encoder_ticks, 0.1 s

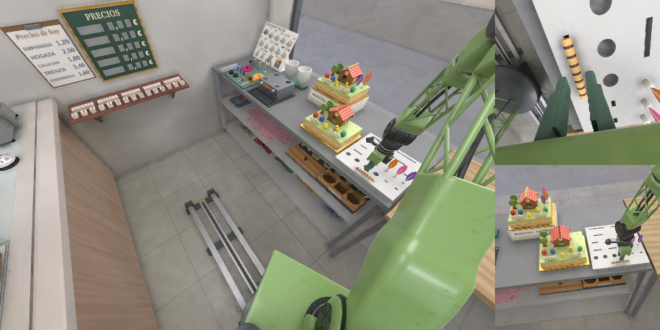R joints 3 43 118 1 19 -66, 761 -38 39, 0 0 -100, 89 -46 0, 22. Torso joints 664. Camera 6 230 761, 54 29 -79, 47 -88 0
2083,2538,3386,2054,2266,1297,22,664

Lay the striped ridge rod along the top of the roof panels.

2085,2545,3388,2046,2261,1297,22,664
